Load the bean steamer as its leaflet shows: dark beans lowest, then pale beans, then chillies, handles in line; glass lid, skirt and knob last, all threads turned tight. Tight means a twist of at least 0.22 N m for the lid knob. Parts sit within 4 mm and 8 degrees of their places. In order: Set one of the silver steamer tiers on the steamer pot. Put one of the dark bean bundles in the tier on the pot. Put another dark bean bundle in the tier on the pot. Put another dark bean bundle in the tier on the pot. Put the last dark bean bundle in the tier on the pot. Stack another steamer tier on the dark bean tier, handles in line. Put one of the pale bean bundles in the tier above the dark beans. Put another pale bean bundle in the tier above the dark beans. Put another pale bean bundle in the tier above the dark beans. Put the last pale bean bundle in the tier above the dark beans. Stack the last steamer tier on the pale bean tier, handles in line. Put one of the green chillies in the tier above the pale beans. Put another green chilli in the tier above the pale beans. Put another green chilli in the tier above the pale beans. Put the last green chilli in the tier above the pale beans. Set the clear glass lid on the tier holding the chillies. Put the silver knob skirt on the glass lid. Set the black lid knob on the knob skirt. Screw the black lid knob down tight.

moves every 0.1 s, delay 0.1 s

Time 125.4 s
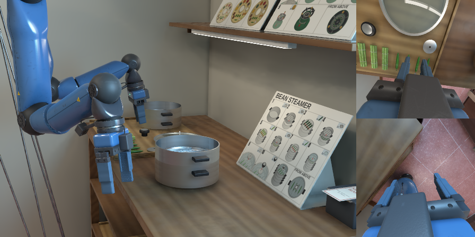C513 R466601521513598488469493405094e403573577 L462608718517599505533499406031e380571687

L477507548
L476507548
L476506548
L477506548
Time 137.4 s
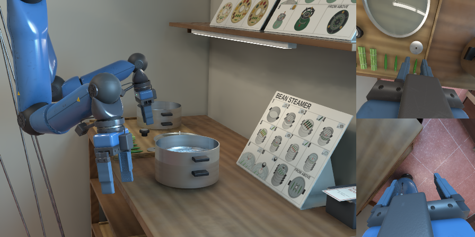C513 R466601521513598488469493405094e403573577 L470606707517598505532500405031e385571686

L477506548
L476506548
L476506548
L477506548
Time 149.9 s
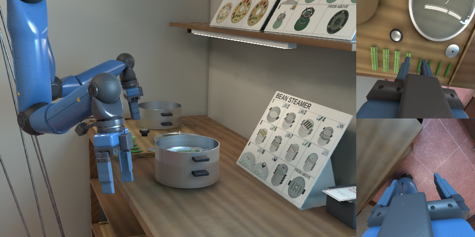C513 R466601521513598488469493405094e403573577 L456610739517598505531499405031e382571691

L477505548
L477505548
L476506549
L477505549
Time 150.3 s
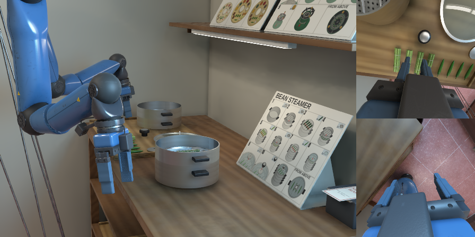C513 R466601521513598488469493405094e403573577 L444613763517598505531499405031e383569700

L477505548
L477505548
L476505548
L476505548
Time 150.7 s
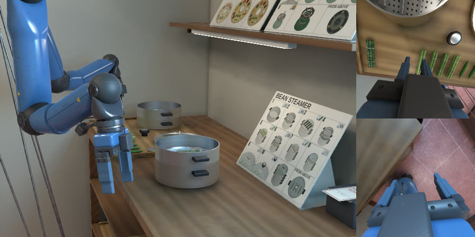C513 R466601521513598488469493405094e403573577 L433615784517598505531499405031e384565712

L477506548
L477506547
L479507544
L480510541
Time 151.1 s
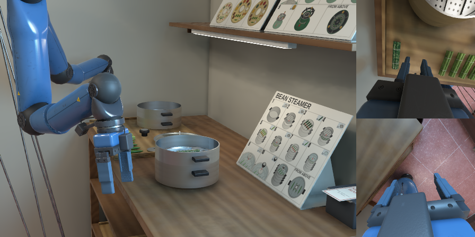C513 R466601521513598488469493405094e403573577 L423618805517598505532499405031e384558727

L484512532
L490513520
L495510510
L498504504
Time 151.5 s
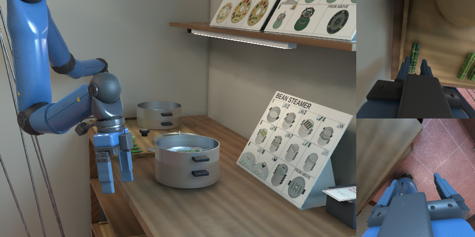C513 R466601521513598488469493405094e403573577 L418624815517598505532499405031e384551737

hold
hold
hold
hold
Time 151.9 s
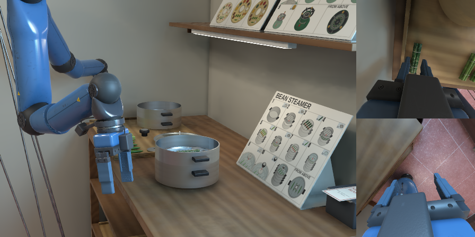C513 R466601521513598488469493405094e403573577 L418624815517598505532500405031e384551737

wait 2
L500509499
L500517499500501500500
L500518500
L500515501
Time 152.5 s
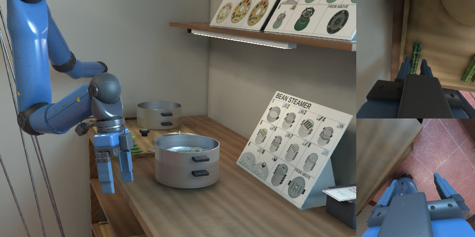C513 R466601521513598488469493405094e403573577 L418628814517598505531500405031e385550738

L500509500
hold
hold
L500499500
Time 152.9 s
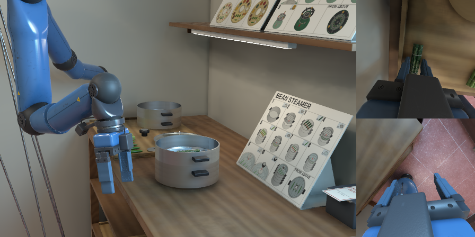C513 R466601521513598488469493405094e403573577 L418632815517598505531500405031e385549739

hold
hold
L500500500500500500491
hold
hold
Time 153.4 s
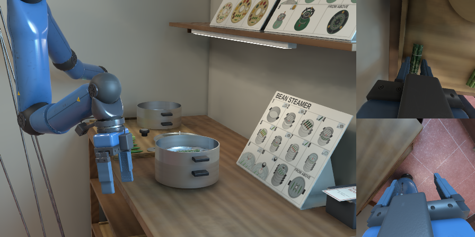C513 R466601521513598488469493405094e403573577 L418632815517598505531500405031e385549739

hold
hold
hold
L500494500500500500497
L500484499
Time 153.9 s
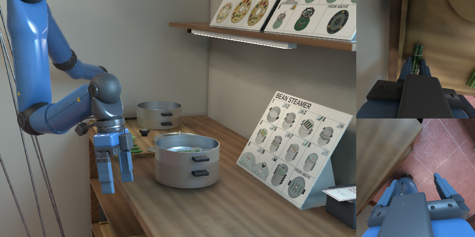C513 R466601521513598488469493405094e403573577 L418632815517598505531500405024e385549739

L503479492
L509480482
L513484473
L516488468
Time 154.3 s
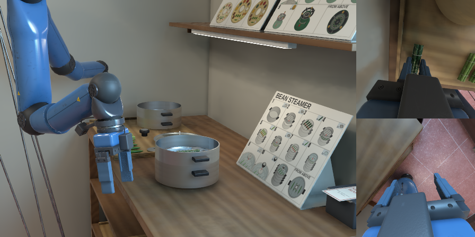C513 R466601521513598488468493405094e403573577 L420624811517598505531500405024e384554733

L519491462
L522492457
L523492454
L523493453
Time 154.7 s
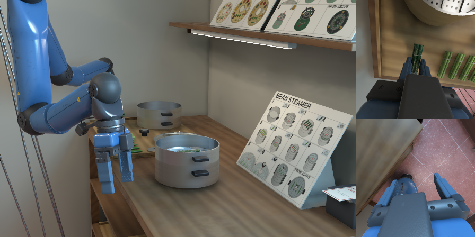C513 R466601521513598488468493405094e403573577 L428620795517598506531500405024e385562719

L523493453
L524493453
L524493453
L523493453
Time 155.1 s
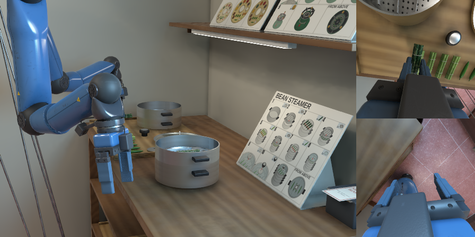C513 R466601521513598488468493405094e403573577 L439616774517598506531500405024e384568705

L523492453
L523492453
L523493454
L523493454
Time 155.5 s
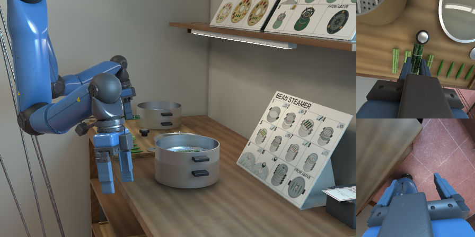C513 R466601521513598488468493405094e403573577 L450612751517598506531500405024e382570694

L524493453
L524492453
L523492454
L523493453499499500500
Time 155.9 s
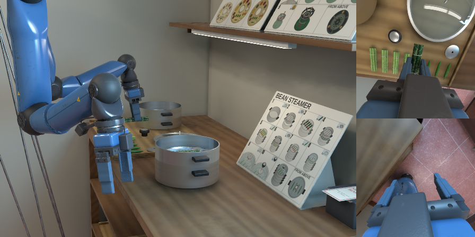C513 R466601521513598488468493405094e403573577 L460610733517598506531500405024e383571690

L524492453
L524492453
L524492453
L523492453
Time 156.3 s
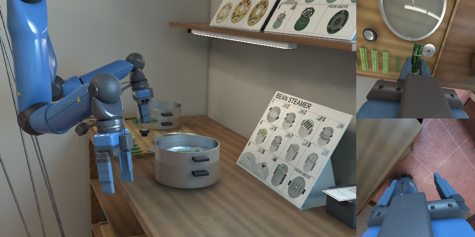C513 R466601521513598488468493405094e403573577 L470606712516598506532500405024e387570687

L523492454
L523493453
L523492453
L523492453
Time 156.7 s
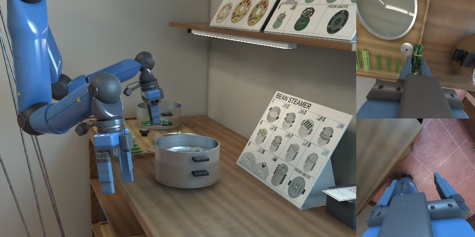C513 R466601521513598488468493405094e403573577 L481603691516598506532500405024e395568683

L523492453
L523492453
L523492454
L523493454
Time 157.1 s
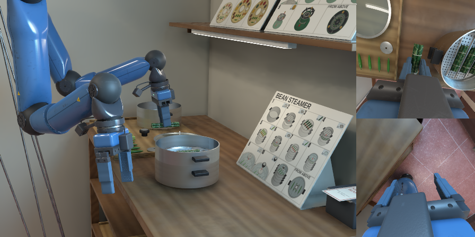C513 R466601521513598488468493405094e403573577 L492599668516599506532500405024e408562674

L522495456
L520498460
L515502468
L510507479
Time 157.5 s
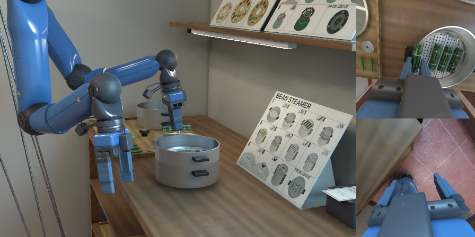C513 R466601521513598488468493405094e403573577 L501598651516599506532500405024e416557668

L506508489
L502504496
hold
hold
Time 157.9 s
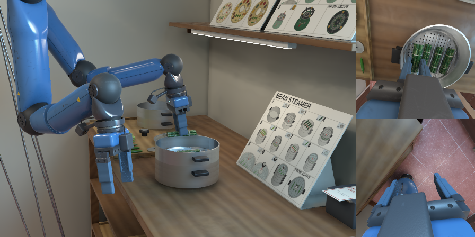C513 R466601521513598488469493405094e403573577 L504601645516599505532500405024e419554665

hold
hold
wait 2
L499508500
L499517501
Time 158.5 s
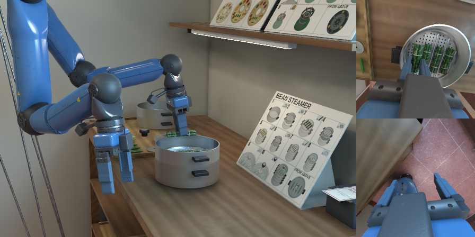C513 R466601521513598488468493405094e403573577 L504601645517598505532500405024e419555665

L499522501
L500522500
L500520500
L500515500
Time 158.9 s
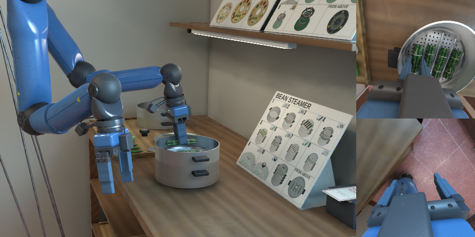C513 R466601521513598488469493405094e403573577 L504610645516599505532500405024e418555665

L500509500
hold
hold
hold
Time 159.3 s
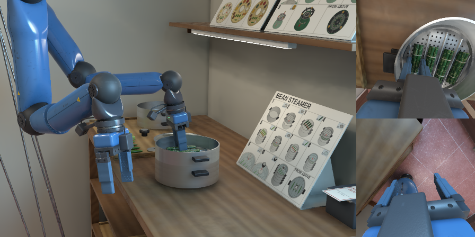C513 R466601521513598488469493405094e403573577 L504614645516598505532500405024e418555665

hold
L499499500500499500507
hold
hold
L500500500
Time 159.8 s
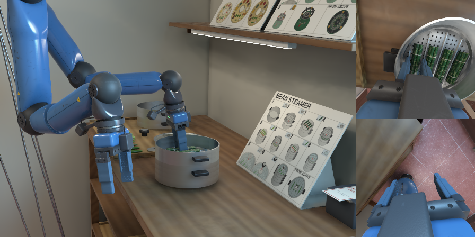C513 R466601521513598488469493405094e403573577 L504614645516598505533500405031e418555665

L500499500
L500492500
L500484500
L500478500
L500475500
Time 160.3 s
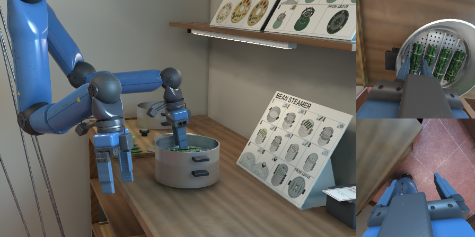C513 R466601521513598488469493405094e403573577 L504610645517598505533500405031e418555665

L500478500
L500485500
L500492500
hold
